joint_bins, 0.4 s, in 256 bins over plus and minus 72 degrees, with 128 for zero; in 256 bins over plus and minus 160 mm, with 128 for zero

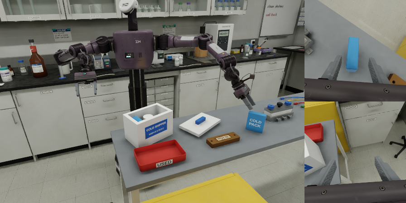R joints 52 67 -43 120 -66 -31 -65, 564 -247 268, 70 12 -70, 16 -99 0, 80. L joints 99 69 -122 64 -43 -16 -44, 585 674 156, 41 49 -77, 76 -64 0, 56. Torso joints 801. Base. Camera 1545 74 629, -92 3 -40, 5 100 -3

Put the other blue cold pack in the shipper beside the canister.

128 128 128 128 128 128 128 186 125 126 128 123 131 130 128 129 128 128 128 128
